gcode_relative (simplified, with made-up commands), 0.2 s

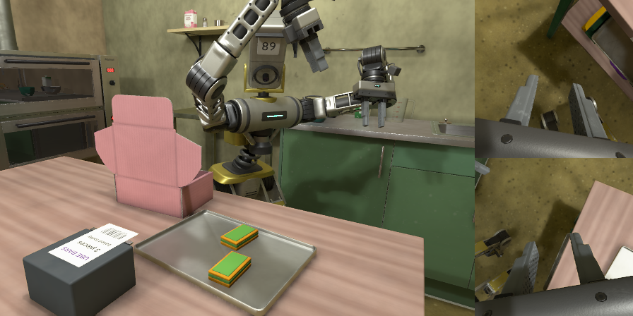R 459 -162 1215, 25 39 -89, 89 -46 5, 38. L 446 105 1056, 30 -25 -92, -50 -86 7, 37. Base. Camera 1009 -753 1201, -80 53 -27, 55 84 1

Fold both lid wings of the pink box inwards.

M100 (base) 0.0 0.0 -5.4
